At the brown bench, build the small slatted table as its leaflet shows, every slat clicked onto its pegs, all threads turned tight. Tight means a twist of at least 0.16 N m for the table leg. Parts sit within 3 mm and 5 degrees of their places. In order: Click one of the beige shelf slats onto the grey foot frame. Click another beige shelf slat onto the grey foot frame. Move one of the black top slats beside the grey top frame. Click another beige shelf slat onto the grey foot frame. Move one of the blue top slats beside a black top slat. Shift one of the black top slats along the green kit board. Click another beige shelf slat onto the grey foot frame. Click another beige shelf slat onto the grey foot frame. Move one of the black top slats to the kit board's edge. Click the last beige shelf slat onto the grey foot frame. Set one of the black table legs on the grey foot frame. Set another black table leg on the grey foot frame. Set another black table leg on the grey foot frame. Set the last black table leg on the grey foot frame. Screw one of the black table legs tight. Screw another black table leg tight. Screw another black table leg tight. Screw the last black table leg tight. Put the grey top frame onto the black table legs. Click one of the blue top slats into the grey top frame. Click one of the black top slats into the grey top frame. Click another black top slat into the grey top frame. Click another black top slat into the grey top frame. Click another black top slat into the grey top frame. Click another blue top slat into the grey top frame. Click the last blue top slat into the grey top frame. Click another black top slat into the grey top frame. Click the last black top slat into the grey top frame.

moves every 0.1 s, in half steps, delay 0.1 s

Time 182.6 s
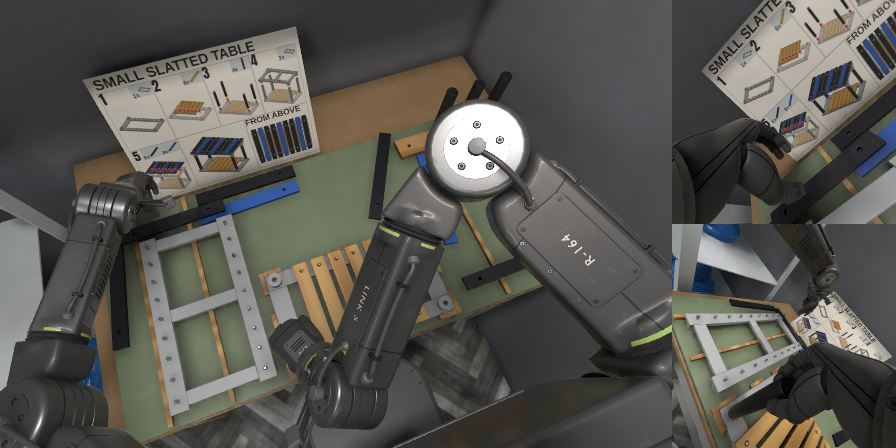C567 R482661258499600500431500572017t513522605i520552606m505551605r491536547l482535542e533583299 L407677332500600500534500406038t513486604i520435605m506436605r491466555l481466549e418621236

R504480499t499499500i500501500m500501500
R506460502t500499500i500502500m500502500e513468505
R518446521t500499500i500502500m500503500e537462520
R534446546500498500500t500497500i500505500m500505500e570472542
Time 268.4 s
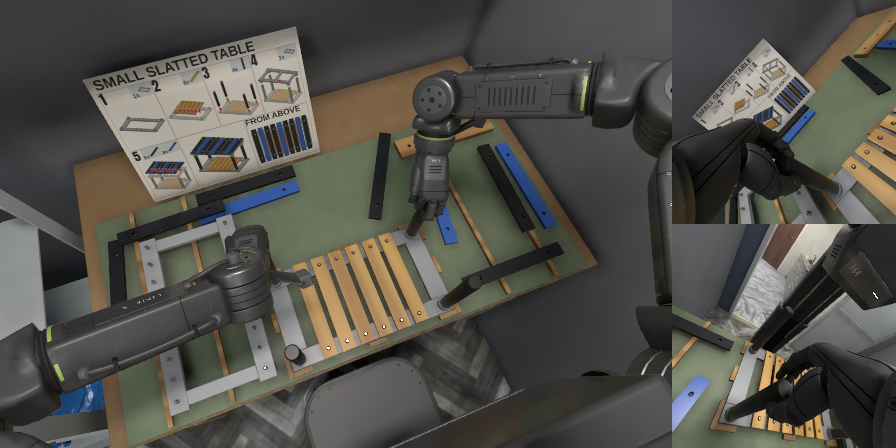C567 R542661324500600500499500400028t512519604i520559605m505560605r492534555l482532550e596584314 L467661298500600500521500402019t512478605i520447605m505447605r492466555l482467549e412593235

L503500497500600500500i498511496l501499498e484466456
L503500497498620499500r500500498
L503500497501620498500r500500498l500500498
R503500497 L503500499501608498500e510450512
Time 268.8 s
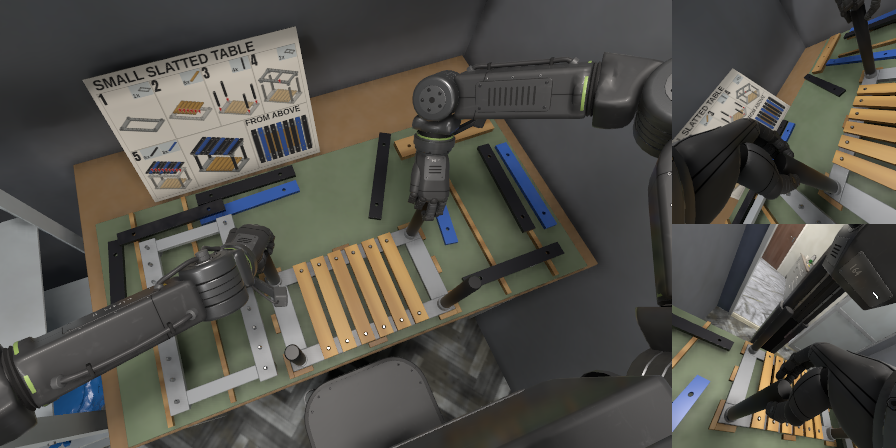C567 R542660324500600500499500400028t513519605i520559605m505560605r492534555l482532550e596584314 L467661298499600498475498403017t512476604i520446605m504446605r492466552l483466547e410588229

L502498501503594497500t503479493i498512496m501510496r500500498l500500498e505494510
L502498501503596499500e499548508
L503498497501608498500r500499498l500499498
Rt502503499 L504498495499622497500
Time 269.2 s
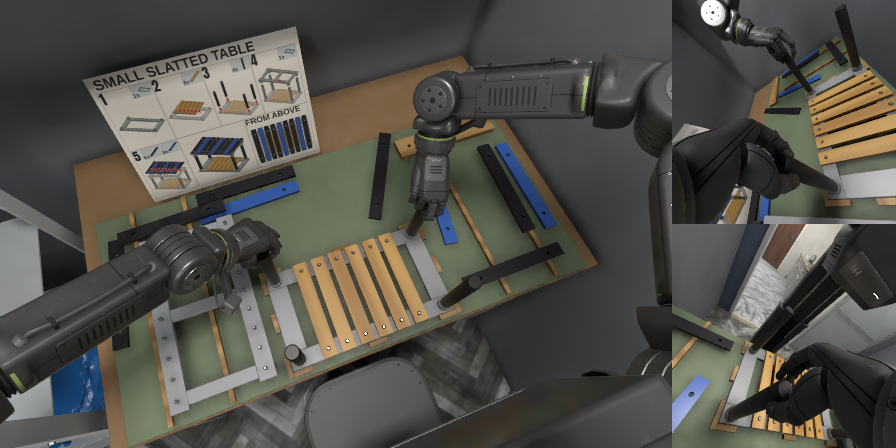C567 R542661324500600501499501400028t512519605i520559605m505560605r492534555l482532550e597584314 L467661298498600499426498433018t512477604i520446605m505446605r492467550l482466545e410585229

L504498495498628495500
L504498495498630495500e535532579
Re493496502 L505498493499630497500r500499499l500499499
L505498493499630497500e558490600
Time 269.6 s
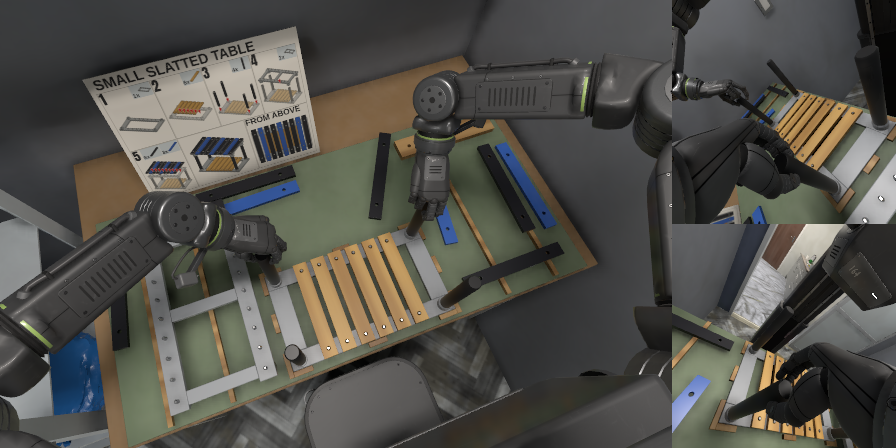C567 R542661324500600500499500400028t513519604i520559605m505560605r492534555l482532550e597584314 L467661298499600500400499497018t512476604i520446605m506446605r492466548l482466543e413594237

Re493496502 L505498493498628499500e571462604
Rt501503500 L502498494498604499500e568454588
L502498494500564500500r499499499
hold
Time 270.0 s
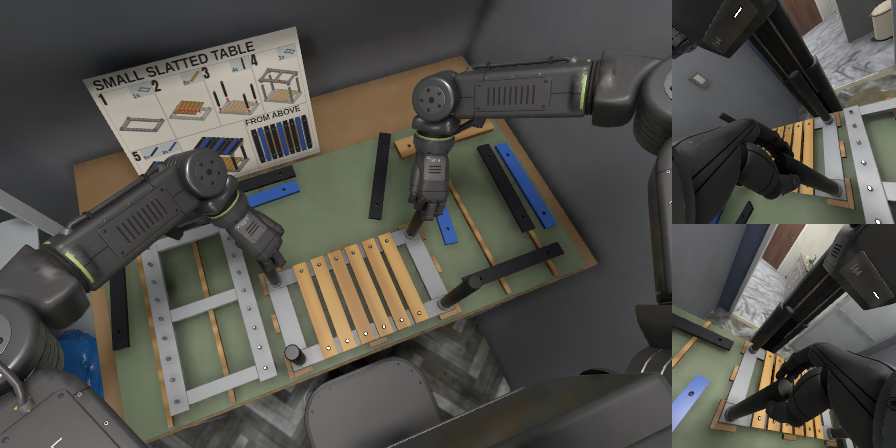C567 R542661324500600500499500400028t513519604i520559605m505560605r492534555l482532550e596583314 L467661298500600500422500563018t512477605i520447605m506447605r492465548l482465543e422590252

L502498494499508502500
hold
L502498494
Lt502484495i499508498m499506498
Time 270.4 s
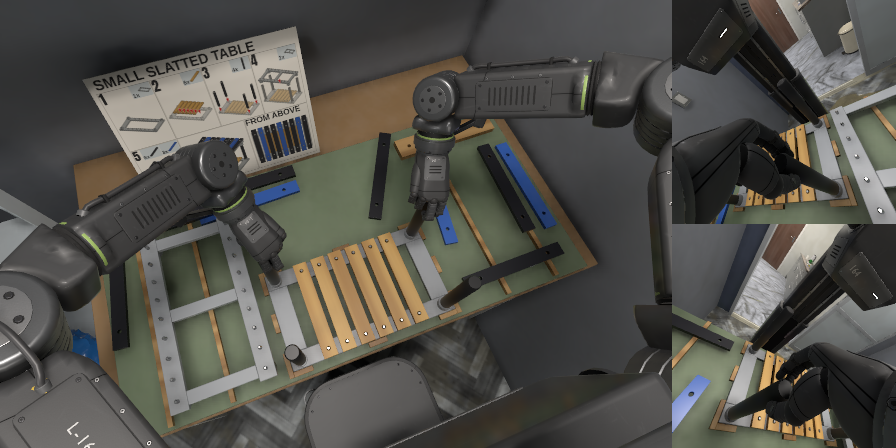C567 R542661324500600500499500400028t513519604i520559605m505560605r492534555l482532550e597583314 L467661298500600500430500572018t512477605i520447605m506447605r491464547l482465542e425588255

L502496494500496500500t500495499i500502499m500502499
L502496494500492500500t500501500i500499500m500499500
L501496496500490500500t500501500i500498500m501498500
L501496496500482500500t500501500i500498500m500498500
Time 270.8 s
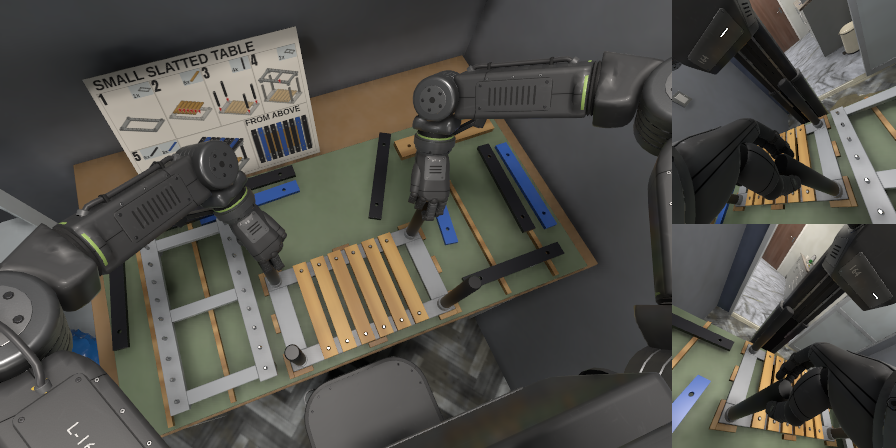C567 R542661324500600500499500400028t513519604i520559605m505560605r492534555l482532550e597584314 L467661297500600500429500571020t512479605i520446605m505446605r491464547l482465542e425588255

Rt500503500 L501498496500452500500t500501500i500497500m500497500
L501498496500416500500t500503500i500496500m500496500e462498452
L501498498500390500500t501503499m500497500e451500431
L501498498500380500500
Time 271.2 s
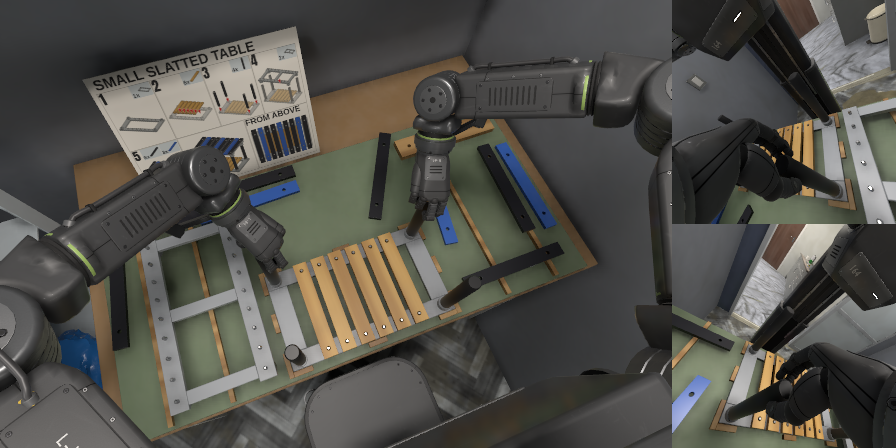C567 R543661324500600500499500400028t512519605i520559605m505560605r492534555l482532550e596583314 L468661297500600500415500553026t512482605i520443605m506443605r491464547l482465542e421588250

L500498500502378501500t501500500r500501503l500501503
L500498500502378501500t500498500
L500496500502380501500m500499500r501502504l501502505e468484431
L501498498503384499500r500501504l500500503e477490445
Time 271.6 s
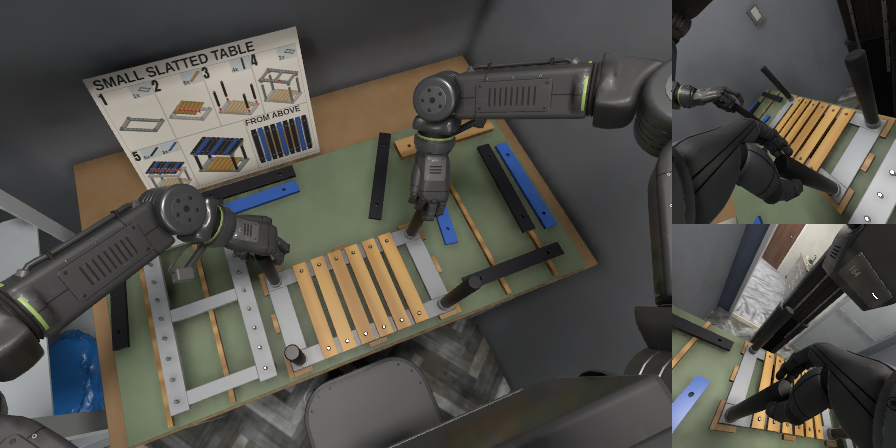C567 R542661324500600500499500400028t512519605i520559605m505560605r492534555l482532550e597584314 L467661298498600499401498487029t513483604i520441605m506441605r491465549l481466545e414586238

Rt501503499 L503496499503390499500i499499500r500500503l500500502e482494455
L505498498501398496500r500499503l500500501e484514462
L505496498501398498500r500500502l500500501e484548467
L503496499503390499500
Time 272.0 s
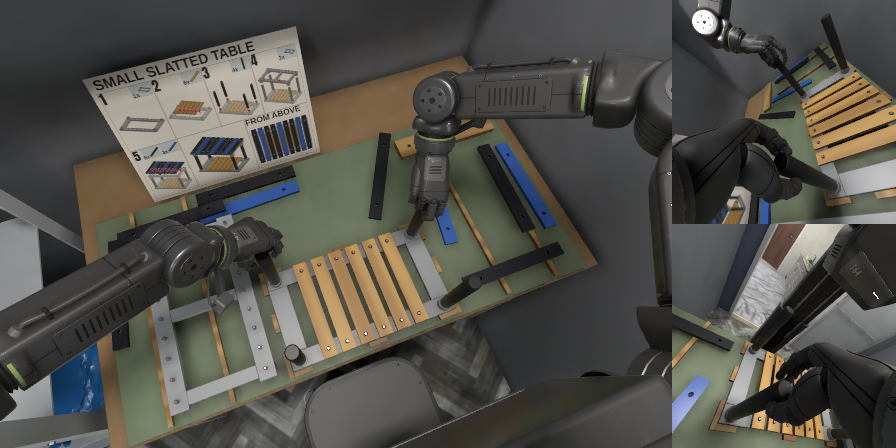C567 R542661324500600500499500400029t513518605i520559605m505560605r492534555l482532550e596583314 L467661298498600499428498431029t512482604i520440605m506440605r492466553l481466548e410585229

L499496504504398499500r500500501l501500501
L498494506506430500500r500500501
hold
Rt501504500 Ll500501501
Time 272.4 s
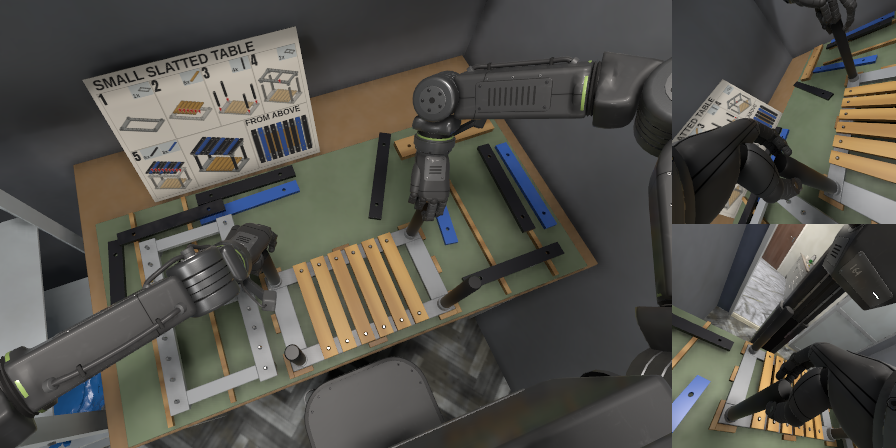C567 R542661324500600500499500400029t513519604i520559605m505560605r492534555l482532550e596583314 L467661298500600499475499403029t512482604i519440605m506440605r492466555l482466549e409593226

hold
hold
R503500497t500503500i500498500m500498500 L499500497t500498500i500502500m500502500
R505502498500504500500t500501500i500495500m500495500 L497502497501504498500t500495500i500505500m500504500
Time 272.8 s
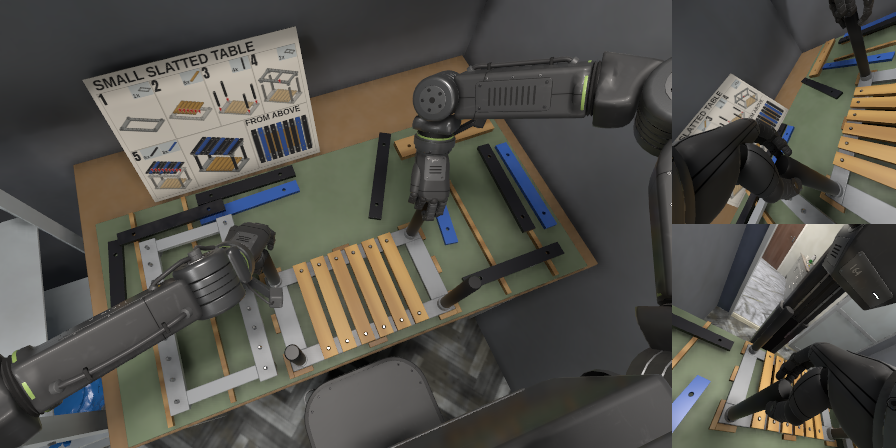C567 R542661324500600500499500400028t513519605i520559605m505560605r492534555l482532550e596583314 L467661298500600500479500402029t512481604i519440605m506440605r492466555l482467550e409594227

Ri500495500 Lm500504500
R505502498499506502500i500495500m500495500 L499502497500506500500t500501500i500505500m500504500
R503500499499506502500i500495500m500495500 L501500498500506500500i500505500m500504500
R503500499500512500500i500495500m500495500 L501500498500508500500i501500500m500505500
